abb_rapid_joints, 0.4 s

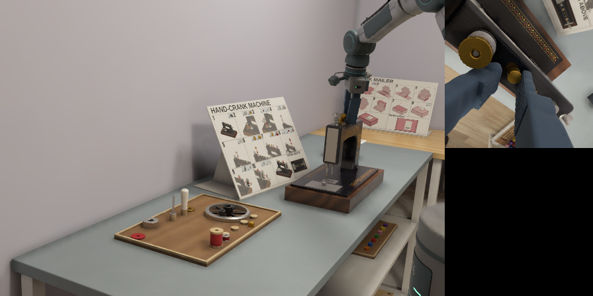R joints 66 31 86 -4 53 109, 278 -589 236, 2 -17 -99, 12 -98 17, 23. Torso joints 167. Base. Camera 498 1157 521, 10 -97 -23, -99 -11 5
MoveAbsJ [66.0,31.2,86.2,-3.8,53.1,109.2], vmax, fine, tool0;
g_MoveTo 22.7;
Set_torso [167.2];
Set_base [0.0,0.0,0.0];

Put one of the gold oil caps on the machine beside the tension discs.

MoveAbsJ [66.4,31.2,84.8,-2.9,55.0,108.4], vmax, fine, tool0;
